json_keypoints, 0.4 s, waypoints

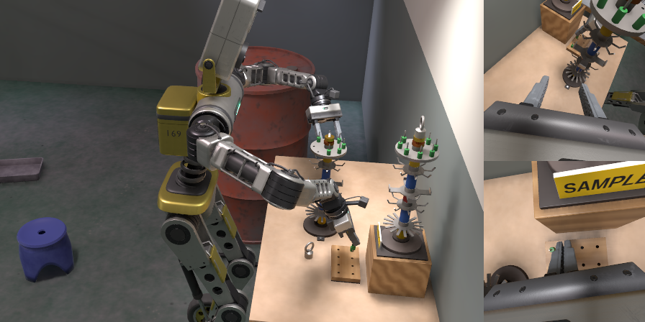R 496 -170 87, 49 6 -87, 14 -99 0, 2. L 406 158 248, 28 -67 -68, -92 -39 0, 56. Base. Camera 339 -1601 1205, -11 85 -52, 99 14 1
{"right": {"points": [437.1, -177.7, 191.5, 495.0, -159.0, 87.4, 498.0, -181.1, 87.5]}, "left": {"points": [371.3, 238.8, 329.6, 370.3, 143.3, 247.5, 440.7, 173.1, 247.6]}, "base": [0.0, 0.0, 0.000]}

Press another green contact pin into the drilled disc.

{"right": {"points": [391.3, -154.9, 321.2, 449.3, -136.7, 217.2, 452.2, -156.5, 217.3]}, "left": {"points": [371.2, 238.9, 329.9, 370.2, 143.5, 247.7, 440.6, 173.3, 247.8]}, "base": [0.1, 0.1, 0.000]}
